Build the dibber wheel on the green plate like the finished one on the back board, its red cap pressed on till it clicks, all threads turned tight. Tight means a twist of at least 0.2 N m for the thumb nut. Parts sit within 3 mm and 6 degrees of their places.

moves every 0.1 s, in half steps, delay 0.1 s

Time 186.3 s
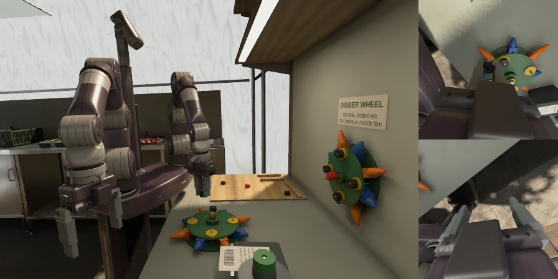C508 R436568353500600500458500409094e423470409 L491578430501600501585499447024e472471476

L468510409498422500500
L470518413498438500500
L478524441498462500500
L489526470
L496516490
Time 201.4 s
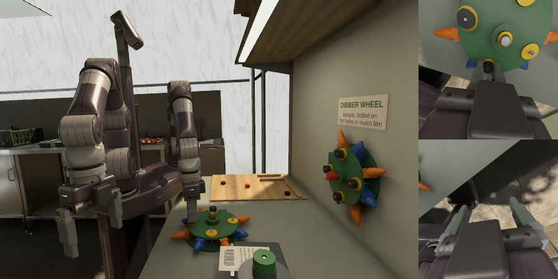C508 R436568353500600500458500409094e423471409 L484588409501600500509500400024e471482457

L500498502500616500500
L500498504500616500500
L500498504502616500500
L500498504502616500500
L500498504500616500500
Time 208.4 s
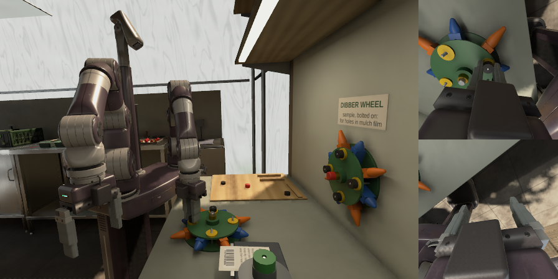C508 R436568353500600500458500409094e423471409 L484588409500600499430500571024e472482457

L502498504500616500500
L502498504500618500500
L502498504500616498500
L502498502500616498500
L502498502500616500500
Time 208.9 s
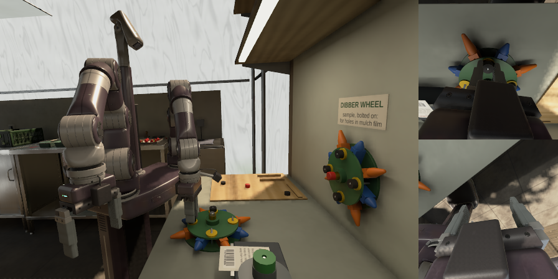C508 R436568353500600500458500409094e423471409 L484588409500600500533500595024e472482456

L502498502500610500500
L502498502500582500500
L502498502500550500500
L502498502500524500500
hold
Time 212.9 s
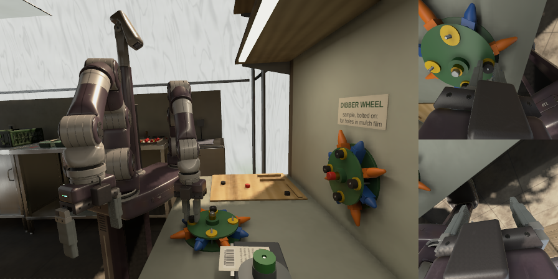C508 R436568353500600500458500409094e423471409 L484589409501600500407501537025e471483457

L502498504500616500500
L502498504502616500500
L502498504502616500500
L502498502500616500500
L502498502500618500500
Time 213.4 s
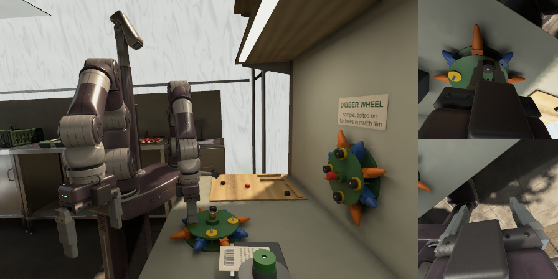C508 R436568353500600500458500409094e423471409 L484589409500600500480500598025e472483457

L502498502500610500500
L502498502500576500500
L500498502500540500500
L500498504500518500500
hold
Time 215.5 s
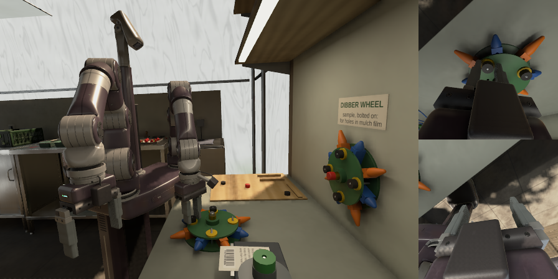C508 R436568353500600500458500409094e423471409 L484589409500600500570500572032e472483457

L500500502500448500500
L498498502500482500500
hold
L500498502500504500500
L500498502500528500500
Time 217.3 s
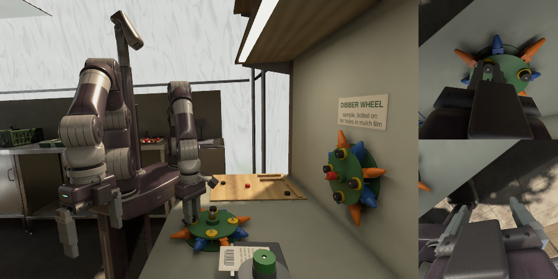C508 R436568353500600500458500409094e423471409 L484589409501600500570500571023e472483456

hold
hold
L500500502500502500510
L500500502500502500509
hold
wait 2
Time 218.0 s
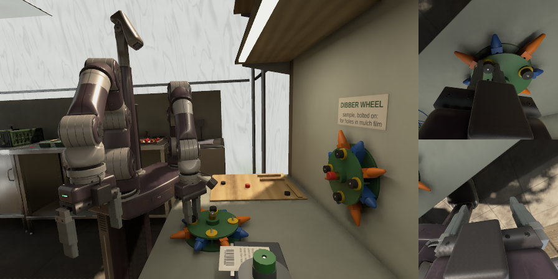C508 R436568353500600500458500409094e423471409 L484589409500600500572500569023e472483456

hold
L500490502
L500474502
L504464512498498500500
L515464528500490500500
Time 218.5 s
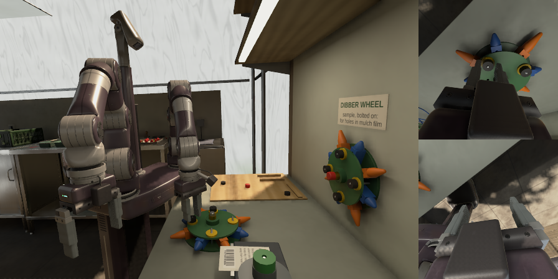C508 R436568353500600500458500409094e423471409 L484587409501600500573500568032e471482458

L529470551500472500503
L546476577500450500500
Re502500500 L554484591500434500500e519466554
L554490593502422500500e517472550
L548496589502418500500
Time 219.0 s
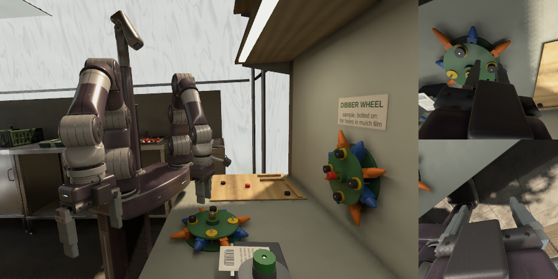C508 R436568353500600500458500409094e423471409 L493579424500600499545501589035e474474470

L542498585502416500500
L538500581502416500500
L534500579502416500500
L530500577502416498500
L526502577502416498500
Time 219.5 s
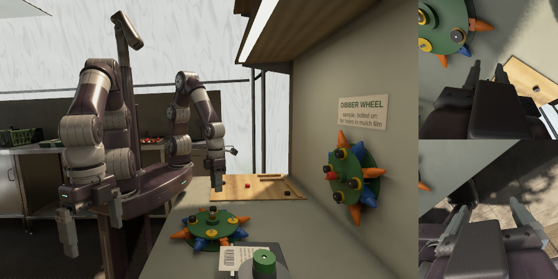C508 R436568353500600500458500409094e423471409 L506579449500600499460501592035e477469483

L524502577502416500500
L522502577502416500500
L518504580504416500500
L516506584504416500500
L514506588502416500500
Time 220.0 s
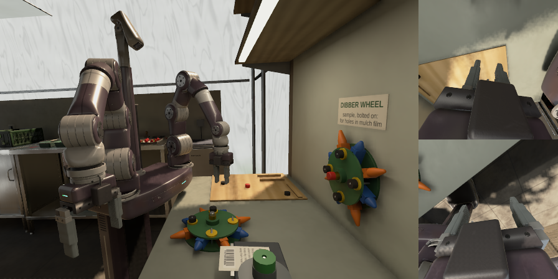C508 R436568353500600500458500409094e423471409 L511580470500600499407500536035e477468493

L510508592502416500500
L509510598502416498500
L507514608504416500500
L505520608504426500500
L501524604504440500500
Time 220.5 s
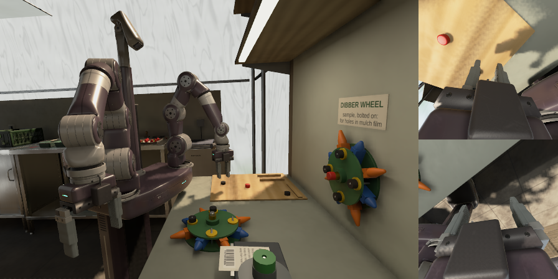C508 R436568353500600500458500409094e423471409 L514583497500600499409500459035e477467501

L500526584502460500500
L501526554502482500500
L501518528
L498508510
hold
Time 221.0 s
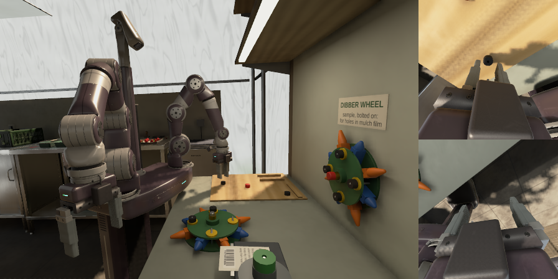C508 R437567354500600500458500409094e423471409 L514589513500600499422500438035e483470508

hold
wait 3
L500500500
hold
L500500498
hold
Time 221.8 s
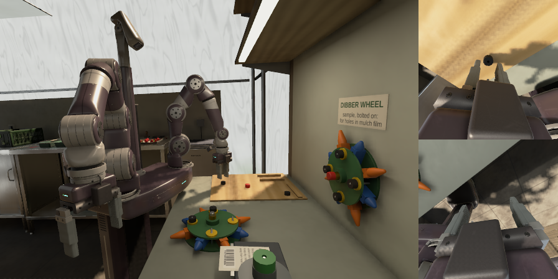C508 R436567354500600500458500409094e423471409 L514589513500600500421500438035e483470508

hold
L500512502
L500524502
L500530502
L500530500
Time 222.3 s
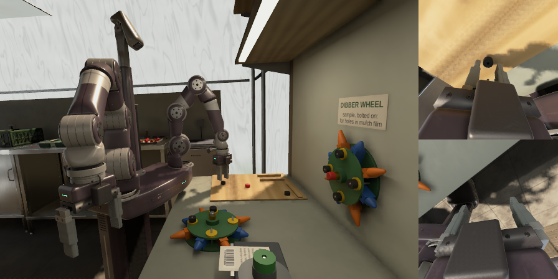C508 R436567354500600500458500409094e423471409 L514592512500600500421500438035e486472508

L500522500
L500512500
L498506500
hold
hold
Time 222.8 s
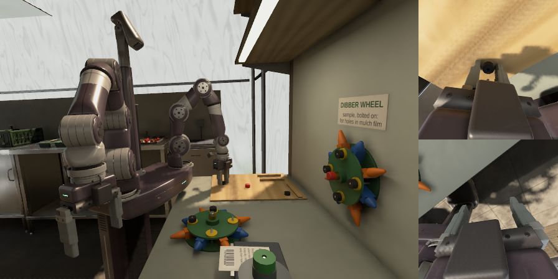C508 R436567354500600500458500409094e423471409 L514598512500600500421500438035e492475509

L500498500500500500465
hold
hold
hold
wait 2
L500484500
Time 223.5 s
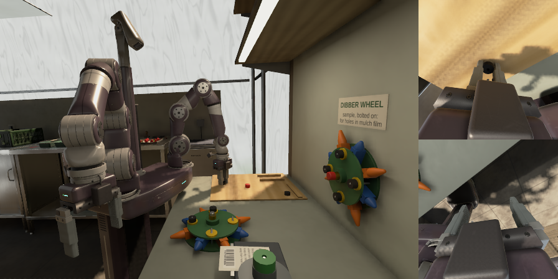C508 R436567354500600500458500409094e423471409 L514598512500600500421500438025e492475509

L500466494500498500500
L499454470500488500500
L501450444500474500500
L502454416500454500500
L503460396498434500500
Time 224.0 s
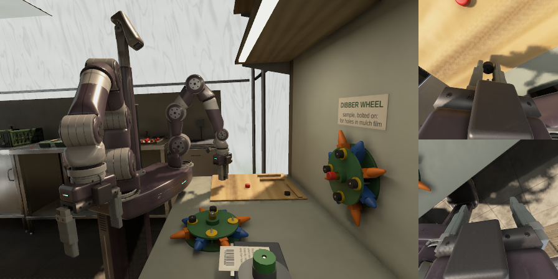C508 R436567354500600500458500409094e423471409 L514589506501600501428501431025e482470505

L503470392498424500500
L501478396496418500500
L501482402496416500500
L502486406496416500500
L502490410496416500500
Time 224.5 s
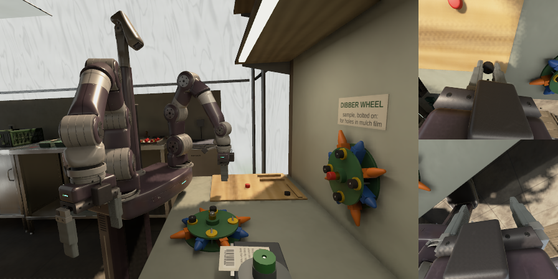C508 R436568353500600500458500409094e423471409 L515581478501600502491502400025e478468496

L502492412496416500500
L502494414498416500500
L502494414498416500500
L502496414498416500500
L504498412498416500500
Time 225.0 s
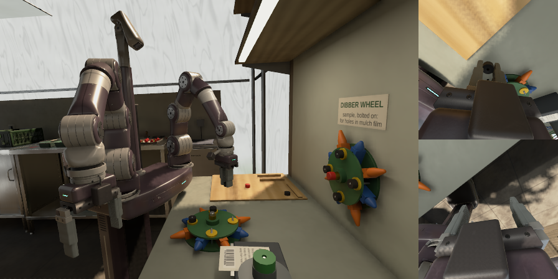C508 R436568353500600500458500409094e423471409 L515578454500600501565501424025e481470485

L504500408498414498500
L501500402498416498500
L501502394498418500500
L503508388496422500500
L503514396496438498500
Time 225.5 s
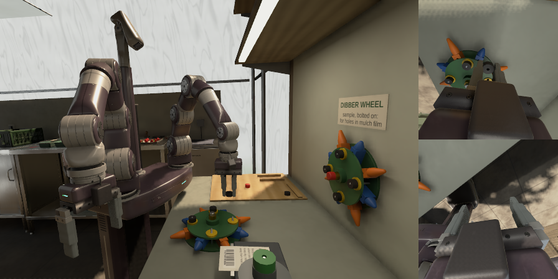C508 R436568353500600500458500409094e423471409 L516578428500600501600500494025e485477470

L502518410498456498500
L501522442498476500500
L501524472
L502514490
hold
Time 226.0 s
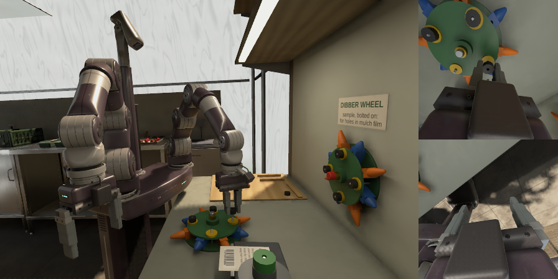C508 R436568353500600500458500409094e423471409 L517583408500600500596500528025e488487456

hold
hold
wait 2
L498498504
hold
hold
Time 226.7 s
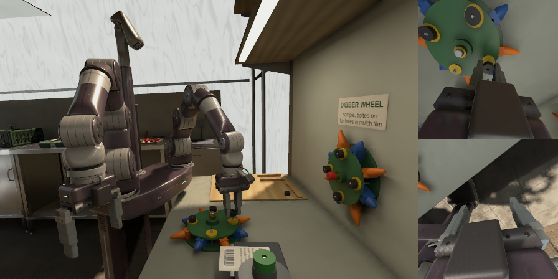C508 R436568353500600500458500409094e423471409 L517584408500600500596500528025e488487456

hold
L500502504
L500504504
L498508502
L498510502
L500510502
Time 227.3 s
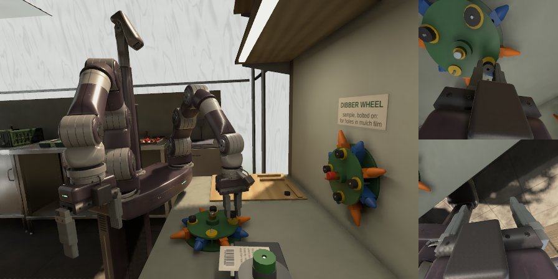C508 R436568353500600500458500409094e423471409 L517586408500600500596500528025e488487456

L500512502500498500500
L500510502
L498506504
L498502504
L498500502500508500500
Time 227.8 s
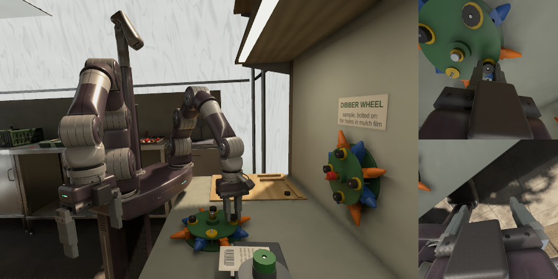C508 R436568353500600500458500409094e423471409 L517588408500600500596500529025e489489455

L498500502500550500500
L498500502498594500500
L498500502498612500500
L498500502500614500500
L498500502500616500500
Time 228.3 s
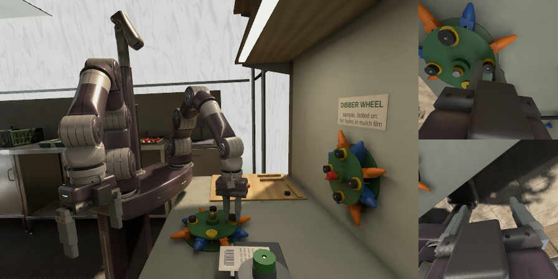C508 R437568353500600500458500409094e423471409 L517588408500600500595500470025e489489455

L500500502500618500500
L500500502500616500500
L500500502500616500500
L500500502500618502500
L500500502500616502500
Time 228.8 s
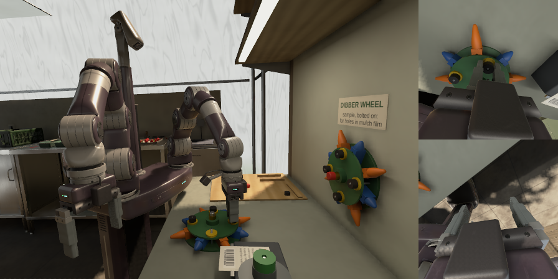C508 R436568353500600500458500409094e423471409 L517588408500600500504500400025e489489455

L500500502500616500500
L500500502500616500500
L500500502500616500500
L500500502500618500500
L500500502500618500500
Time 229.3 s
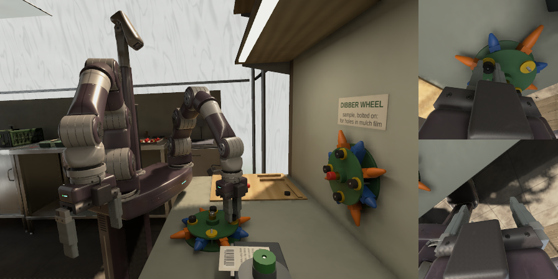C508 R436568353500600500458500409094e423471409 L517588408500600500412500452025e489489455

L500500502498616500500
L498500502500614500500
L498500502500616500500
L498500502500618500500
L498500502500616500500
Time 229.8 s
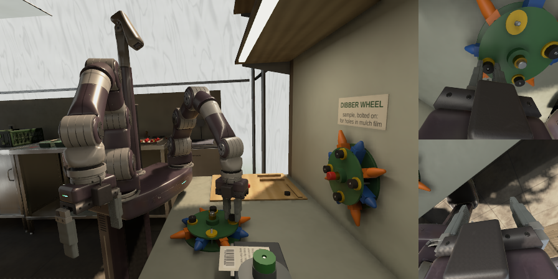C508 R437568353500600500458500409094e423471409 L517588408501600500418501557025e489489455

L498500502500616502500
L498500502500618502500
L498500502500616500500
L498500502500616500500
L498500502500616502500
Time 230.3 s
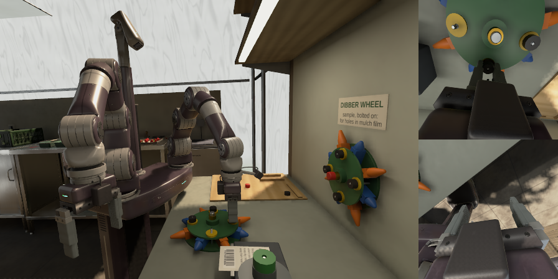C508 R437568353500600500458500409094e423471409 L517588408501600500515500599025e489489455

L498498502500608502500
L498498502500570500500
L498498502498530500500
hold
hold
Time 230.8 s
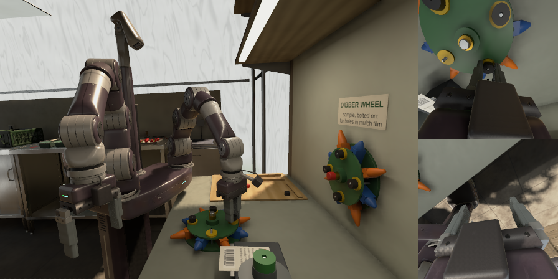C508 R437568353500600500458500409094e423471409 L517588408500600500573500569025e489489455

L498498502500500500500
hold
L498498502500492500510
L498498502500450500507
L500498502500406500500
L500498502500388500500
L500500502500384500500
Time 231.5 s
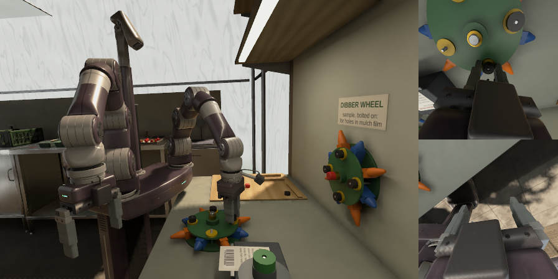C508 R436568353500600500458500409094e423471409 L517588408500600500543500590032e489489455

L500498502500384500500
L500498504500384500500
L498498504500382498500
L498498502500384498500
L500498502500384500500
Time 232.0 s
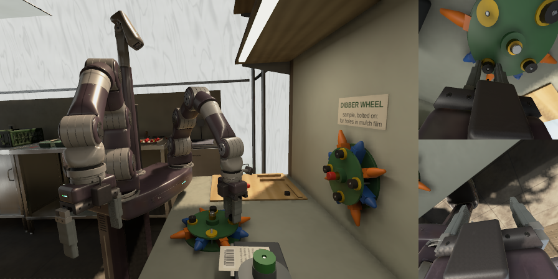C508 R436568353500600500458500409094e423471409 L517588408500600500438500579032e488489455

L500500502500384500500
L500500502500384500500
L500498502500384500500
L500498502500384500500
L498498502500384500500
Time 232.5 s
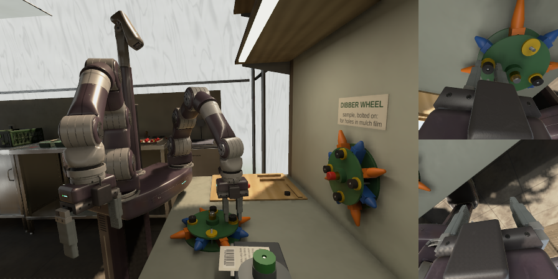C508 R436568353500600500458500409094e423471409 L517588408500600500402500479032e489489455

L498498502500384500500
L500498502500384500500
L500498504500384500500
L498498504500384500500
Re500498500 L498498502500384498500e502492496
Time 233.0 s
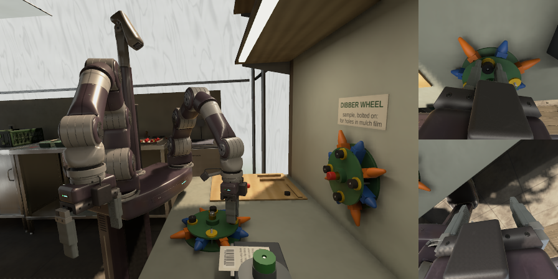C508 R436568353500600500458500409094e423471409 L517588408500600500465500406032e489490455

L500498502500386498500
L500500502500384500500
L500498502498384500500
L500498502500384498500
L498498502500386500500
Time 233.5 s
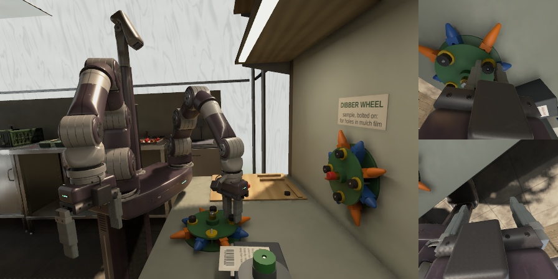C508 R436568353500600500458500409094e423471409 L517588408500600500576500435032e489489454

L498498502500396500500
L500498502500410498468
L500498502500446498500
L498498502500482500500
hold
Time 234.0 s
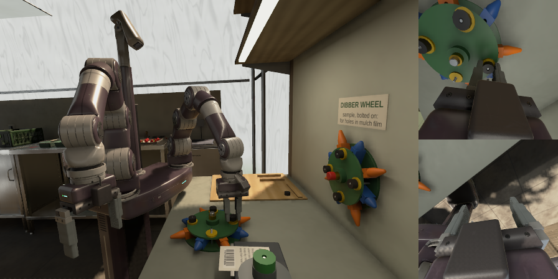C508 R436568353500600500458500409094e423471409 L517588408500600500599500513025e489489454

L498498504498508500500
L498498504498550500500
L498498504500594500500
L498498504500612500500
L498498504500616500500
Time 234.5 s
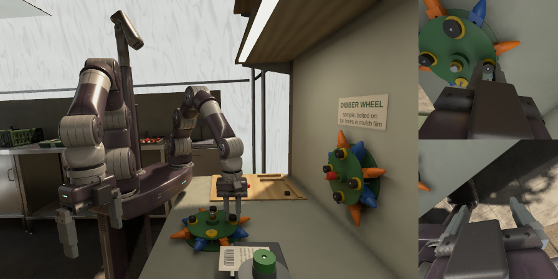C508 R437568353500600500458500409094e423471409 L517588408500600500598500479025e489488455

L500498504500616500500
L500498502500618500500
L500498502500616500500
L500498502500616500500
L500498502500616500500
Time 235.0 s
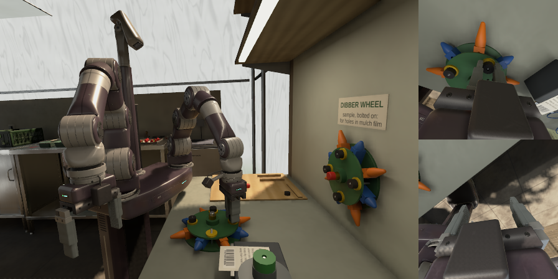C508 R436568353500600500458500409094e423471409 L517588408500600500525500403025e489489455

L500498502500616500500
L500498502500616500500
L500498502500616500500
L500498502500616500500
L500498502500616500500
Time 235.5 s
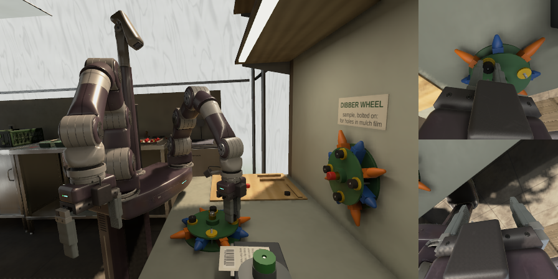C508 R436568353500600500458500409094e423471409 L517588408500600500424500435025e489489455

L500498502500616500500
L500498502500616500500
L498498502500616500500
L498498502500618500500
L498498502500618500500
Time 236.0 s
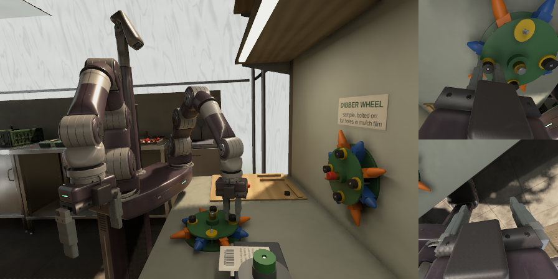C508 R437568353500600500458500409094e423471409 L517589408501600500408501539025e489489455

L498498502500616500500
L498498502500616500500
L498498502500616500500
L498498502500616500500
L498498502500614500500
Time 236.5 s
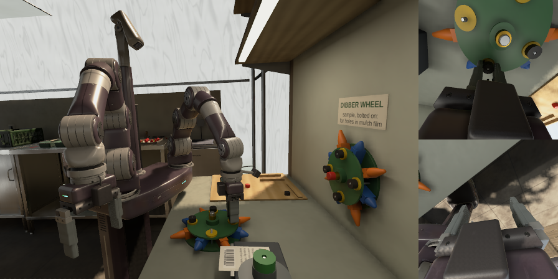C508 R437568353500600500458500409094e423471409 L517589408501600500495500600025e489489455

L498498502500606500500
L498498502500592500500
L498496502500554500500
L498496502500518500500
hold
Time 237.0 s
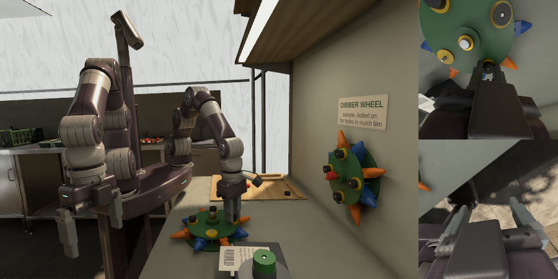C508 R437568353500600500458500409094e423471409 L517589408500600499573500569025e489489455

hold
L498496502500452500510
L498496502500402500507
L498498502500384500500
L500500504500384500500
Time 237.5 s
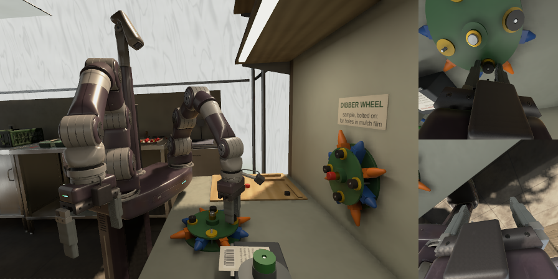C508 R437568353500600500458500409094e423471409 L517588408501600499554500584035e489489455

L500498504500384500500
L500498502500384500500
L498498502500384500500
L498498504500384500500
L500498504500384500500
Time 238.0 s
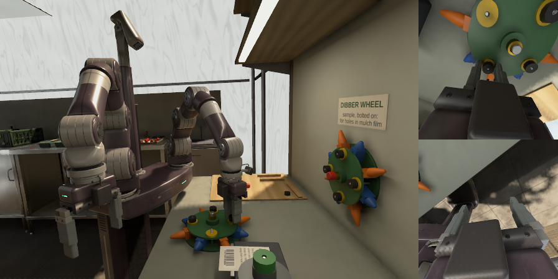C508 R436568353500600500458500409094e423471409 L517588408501600500439501579032e488489455

L500500502500384500500
L500500502500384500500
L498498502500384500500
L498498502500384500500
L500498502500384500500
